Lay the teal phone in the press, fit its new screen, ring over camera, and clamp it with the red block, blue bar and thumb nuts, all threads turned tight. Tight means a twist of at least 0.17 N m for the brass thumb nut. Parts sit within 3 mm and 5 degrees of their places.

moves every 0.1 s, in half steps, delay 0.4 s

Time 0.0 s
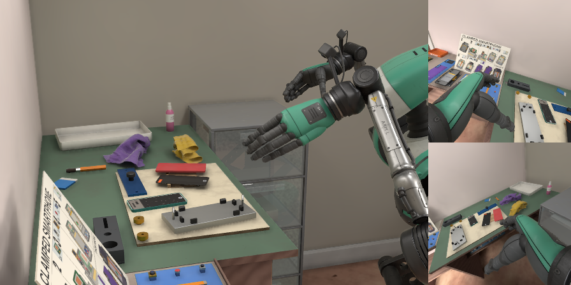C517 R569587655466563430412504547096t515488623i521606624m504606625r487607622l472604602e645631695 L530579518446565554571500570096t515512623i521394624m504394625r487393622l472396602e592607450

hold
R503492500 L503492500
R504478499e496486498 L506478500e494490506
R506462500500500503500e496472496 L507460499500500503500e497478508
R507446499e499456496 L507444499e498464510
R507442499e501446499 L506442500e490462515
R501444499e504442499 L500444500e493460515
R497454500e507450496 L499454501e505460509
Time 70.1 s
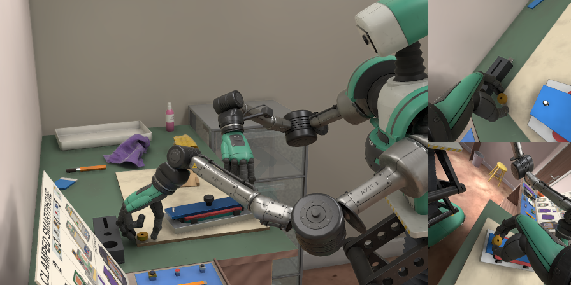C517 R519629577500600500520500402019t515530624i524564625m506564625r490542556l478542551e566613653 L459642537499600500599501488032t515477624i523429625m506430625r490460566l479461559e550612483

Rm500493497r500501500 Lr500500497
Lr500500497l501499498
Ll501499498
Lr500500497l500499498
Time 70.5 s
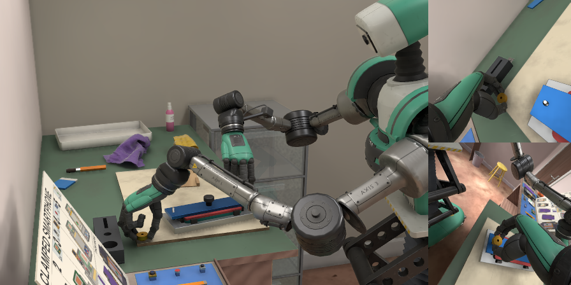C517 R519629577500600500520500402019t515530624i524564625m506564625r490542556l478542551e566613653 L459642537499600500599501488020t515470623i524434625m507435624r490460564l479461557e550612483

Lr500500497l500500498
L501492501500498500500
L503480503i499508498r500499497l500500498
L508464509500488500500
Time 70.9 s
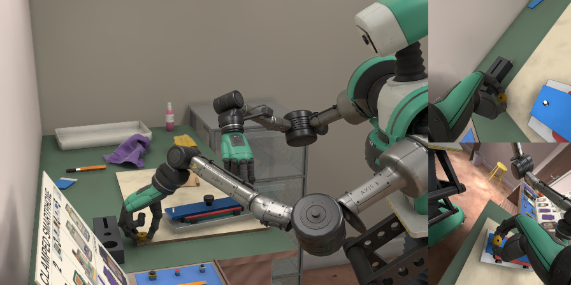C517 R519629577500600500520500402019t515530624i524564625m507564624r490543556l478542551e566613653 L459642537499600500599501488019t515469624i524435625m506436624r490460561l479460554e550612483

L518448519500474500500
L528442532499460501500r499499499l500499499e484482527
L534446539499450501500
L539462543497444500500
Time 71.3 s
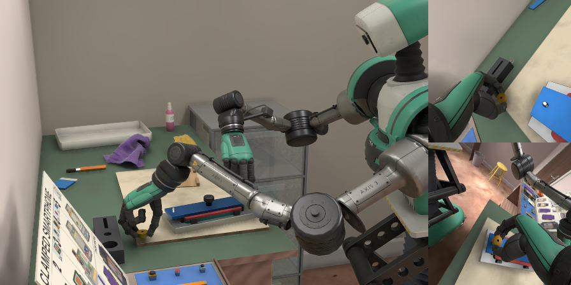C517 R519629577500600500520500402019t515530624i524564625m507564624r490543556l478542551e566613653 L460640537499600500599501490019t515469624i524435625m506436624r490459558l479460552e550611483

L540478545499442499500r500498499
L540492545499442499500
L540498545500444500500
L534500539500450500500
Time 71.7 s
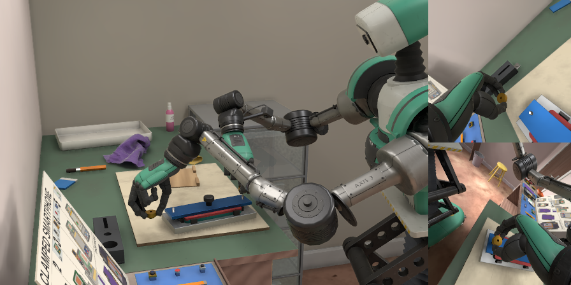C517 R519629577500600500520500402019t515530624i524564625m507564624r490543556l478542551e566613653 L466629545498600500597502524019t515469624i524435625m506436624r490458556l478458551e546608491

L526502527499462499500
L515502516499478499500
hold
hold
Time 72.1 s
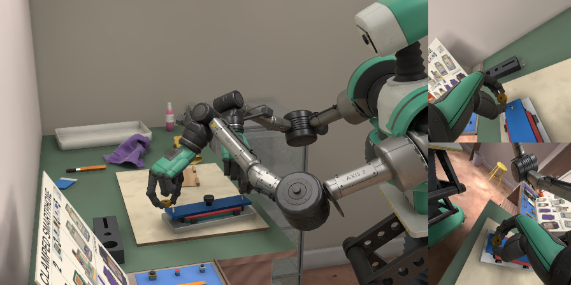C517 R519629577500600500520500402019t515530624i524564625m507564624r490543556l478542551e566613653 L473628553499600500583501555019t515469624i524435625m506436624r490457556l478458551e545608501

hold
R501502499 L501500501500500500500
R499506499 L501504501
R499506499 L501508501
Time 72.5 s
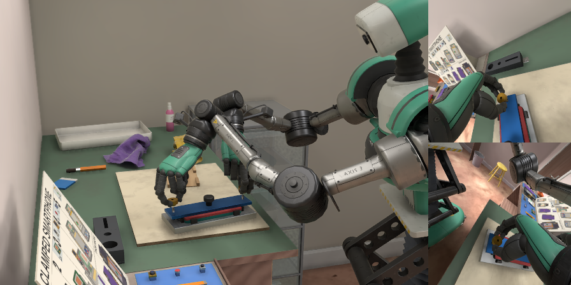C517 R519629577500600500520500402019t515530624i524564625m507564624r490543556l478542551e566613653 L476629556499600499575501566019t515469624i524435625m506436624r490457556l478458551e545607508

R499504499
R501504499 L501506499
R501506499 L501506499
R501508501 L501508501
R500508500 L500506500
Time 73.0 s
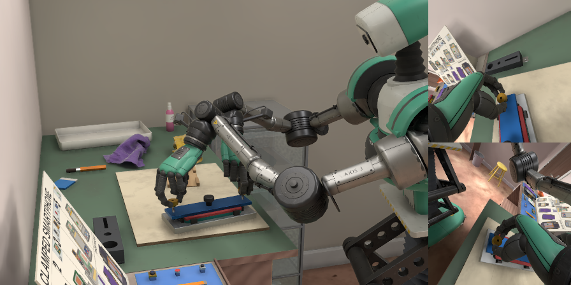C517 R519630577500600500520500402019t515530624i524564625m507564624r490543556l478542551e566613653 L476630556499600499575501566019t515469624i524435625m506436624r490457556l478458551e546608509

R500508500 L500508500
R500508500 L500508500t500486496m501506498
R500506500 L500506500
hold
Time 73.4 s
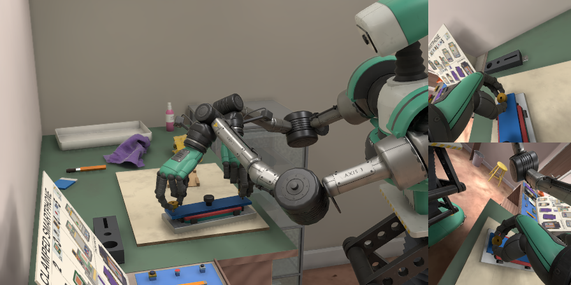C517 R519632577500600500520500402019t515530624i524564625m507564624r490543556l478542551e567614653 L476631556499600499575501566019t515469624i524435625m506436624r490457556l478458551e546608508

R501504499 L500504500
hold
R500500500 L500500500
hold
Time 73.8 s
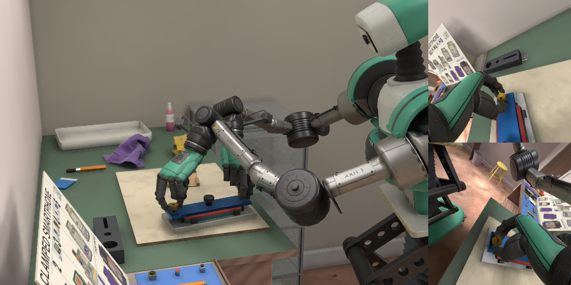C517 R519633577500600500520500402018t515530624i524564625m507563624r490543556l478542551e567614653 L476632556499600499575501566019t515470624i524435625m507436624r490457556l478458551e546609508

hold
hold
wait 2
R500500500500504500500 L500500500500504500500
R503500500500526500500 L500500500501528499500
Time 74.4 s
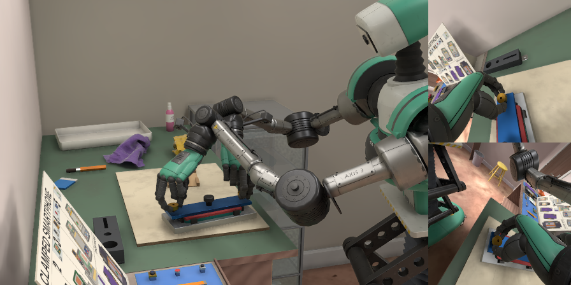C517 R519633577500600500520500402018t515530624i524563625m507563624r490543556l478542551e567614653 L476632556499600499575501566019t515470624i524436625m507436625r490457556l478458551e546609508

R503500500500554500500t502513497i498493498m499494498 L500500500501556499500t501487497m499505499
R500500500500584500500 L500500500501584499500
R500502500500604500500i499494498 L500500500501604499500i499506498
R500502500500614500500 L500502500503614500500t502487496e516508410
R500502500500614500500t501512496 L500502500503616500500
R500502500500616500500 L501502501501614499500
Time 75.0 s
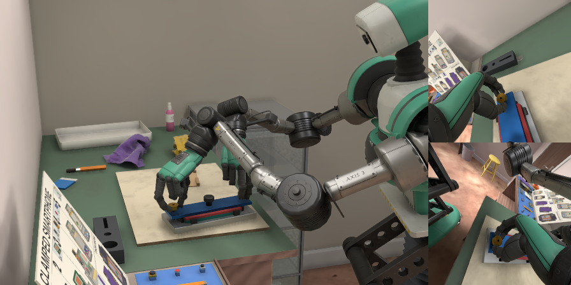C517 R519633577500600501495501400019t514530624i524563625m506564624r490543556l478542551e572615657 L476632556500600500589501545019t514470624i524436625m506436625r490457556l478458551e547611500

R500500500500616500500 L501502501501616499500
R500500500500616500500 L501502501503616497500
R500500500500612500500 L501502501503612497500
R500500500500590500500 L500500503503590500500
